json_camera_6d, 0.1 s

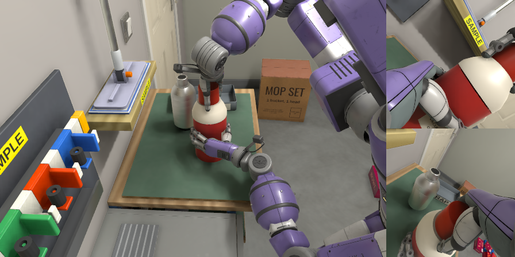R 49 -89 925, 6 78 62, 13 -62 77, 68, tips 16 10 126, 21 94 125, 2 91 125, -14 80 123. L 59 -1 992, -16 -61 78, 99 -14 9, 96, tips 16 11 123, 21 -108 123, 4 -108 125, -13 -107 121. Base. Camera 1575, -5 -78 -63
{"right": {"position": [0.049, -0.089, 0.925], "rotation": [-0.990, -0.034, 0.135, 0.126, -0.624, 0.771], "gripper": 0.068, "thumb": [0.016, 0.010, 0.126], "index": [0.021, 0.094, 0.125], "middle": [0.002, 0.091, 0.125], "ring": [-0.014, 0.080, 0.123]}, "left": {"position": [0.059, -0.001, 0.992], "rotation": [-0.055, -0.779, -0.625, 0.985, -0.145, 0.093], "gripper": 0.096, "thumb": [0.016, 0.011, 0.123], "index": [0.021, -0.108, 0.123], "middle": [0.004, -0.108, 0.125], "ring": [-0.013, -0.107, 0.121]}, "base": [0.000, 0.000, 0.000]}

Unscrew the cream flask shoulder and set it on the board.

{"right": {"position": [0.047, -0.087, 0.927], "rotation": [-0.954, 0.223, -0.201, -0.296, -0.585, 0.755], "gripper": 0.053, "thumb": [0.009, 0.043, 0.120], "index": [0.022, 0.087, 0.126], "middle": [0.004, 0.077, 0.124], "ring": [-0.014, 0.073, 0.122]}, "left": {"position": [0.059, -0.001, 0.993], "rotation": [-0.053, -0.778, -0.626, 0.985, -0.142, 0.093], "gripper": 0.089, "thumb": [0.012, -0.026, 0.124], "index": [0.020, -0.082, 0.128], "middle": [0.005, -0.088, 0.127], "ring": [-0.011, -0.095, 0.124]}, "base": [0.000, 0.000, 0.000]}
